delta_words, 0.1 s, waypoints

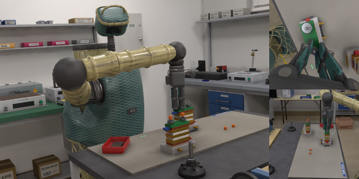R 173 279 1338, 0 100 1, 1 1 -100, 18. Camera 410, -1 15 99, 100 6 0

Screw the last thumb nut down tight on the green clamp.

R right 1 up 1 cw 18 close 18
